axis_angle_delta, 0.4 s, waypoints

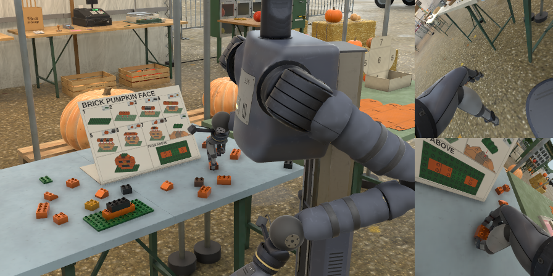R 91 -553 818, 0 0 -100, -1 -100 0, 20, tips 15 22 124, 15 69 125, 6 43 74, -10 41 66, -21 39 59. L 186 249 795, -6 -2 -100, -100 -6 6, 96, tips 15 12 123, 21 -106 124, 4 -106 125, -13 -107 122, -28 -104 102. Base. Camera 416 1112 1523, -17 -93 -34, -98 18 0

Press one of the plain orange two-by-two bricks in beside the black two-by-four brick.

right position: 0.0 0.0 0.0; rotation: 0.34 0.49 0.80 0.6; gripper: 0.0; thumb: 0.2 2.1 -0.5; index: 0.3 -2.1 -0.7; middle: 0.0 0.0 -0.3; ring: 0.0 0.0 -0.2; little: 0.0 0.0 -0.2
left position: 0.0 0.0 0.0; rotation: 0.90 -0.44 -0.05 0.1
base: 0.0 0.0 0.0
